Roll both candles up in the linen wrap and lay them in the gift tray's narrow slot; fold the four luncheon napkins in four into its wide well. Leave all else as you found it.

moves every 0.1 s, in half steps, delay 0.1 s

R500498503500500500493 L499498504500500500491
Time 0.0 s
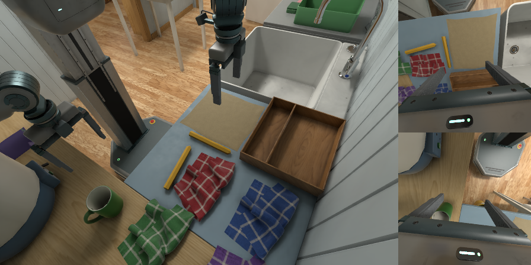C553 R392633333500600500552500585128e312572305 L510615376500600500552500586128e503544461

R510498501500510500500 L493508499
R526500494500524500489 L487526491500500500490
R543500490500536500500 L479540482
R551502486500542500493 L476548479500502500491
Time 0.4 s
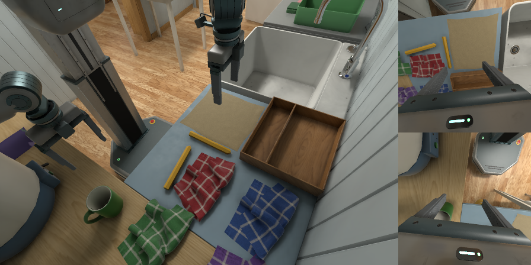C553 R396633332500600500561500579112e316575305 L508618374500600500552500586109e502547459

R553502485500544500500 L474548478
R558506491501544498492e557526501 L474550478498502499491
R562508493501544498500e559516496 L477554475
R567508492501544498493e562506490 L481554473500502500491
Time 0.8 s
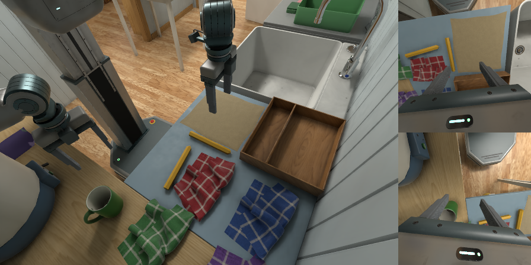C553 R402633328500600499580501560097e323578305 L502626370500600500553500585091e498552454

R570508489501544498500e559508493 L484556470
R570510489501544498492 L482556469502502501491
R502506491502498501500e497500500 L508504494 B500500500
hold
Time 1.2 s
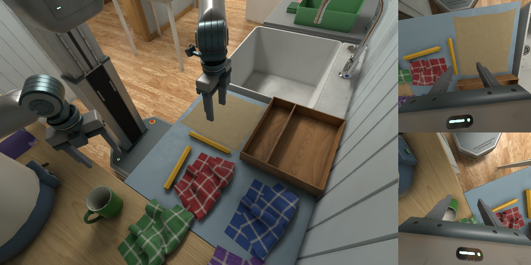C553 R410633326500600499591501542082e330579304 L499634368500600500554500584073e495556450

L519476506500498500500
R484500500
hold
R491502495 B500500500
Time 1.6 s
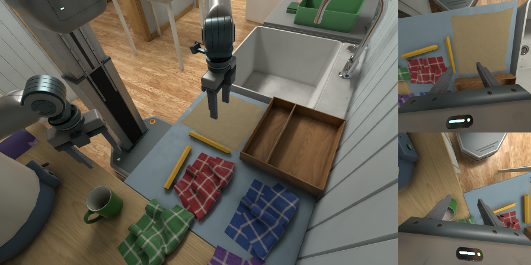C553 R409633327499600499586501550082e327578304 L503631369500600500553500585073e497554452

R495502496e507494495
Re507488492
Re506482490
R497502497
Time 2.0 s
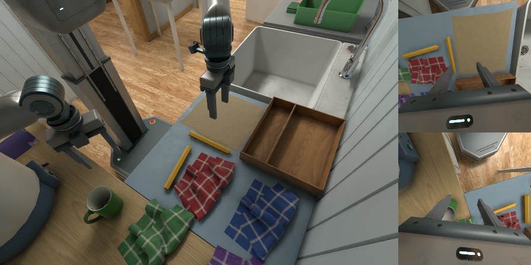C553 R409633326499600499586501550082e328576303 L502631369500600500553500585073e497554453

hold
hold
hold
hold
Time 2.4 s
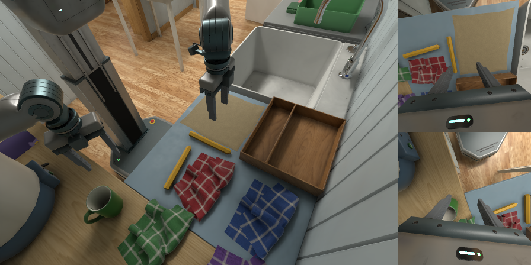C553 R408634326499600500586501551082e328575302 L502631368500600501553500585073e497554453

Re504486493
Re506468484
Re507454480
Re508450478
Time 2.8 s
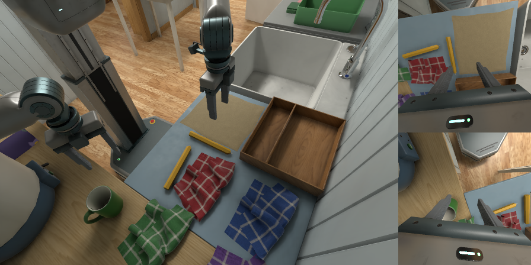C553 R408634326499600499586501551082e328573301 L502631368500600500553500585073e497554453

Re510448479 L499498504
Re509450481
Re510452482
Re513454485
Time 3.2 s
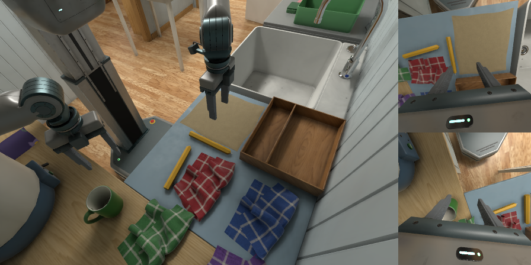C553 R408634326499600499586501551082e329562297 L502631369500600500553500585073e497554453

Re513454485
Re513458488
Re513456488
Re515458489
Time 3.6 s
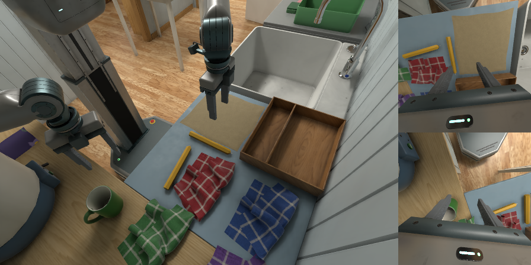C553 R408634326499600499586501551082e331554295 L502631368500600500553500585073e497554453

Re516460490
Re516458490
Re515462492
hold
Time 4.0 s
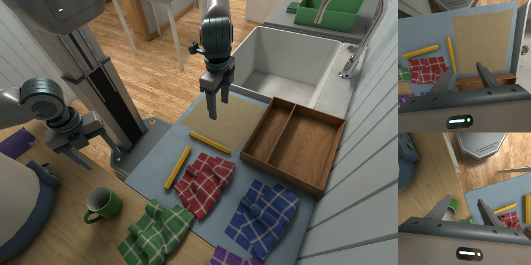C553 R408634326499600499586501551082e333547293 L502631368500600500553500585073e497554453

hold
hold
hold
R515498497500514500495 L491512495500500500495
R531500495500526500491 L484528488500502500491
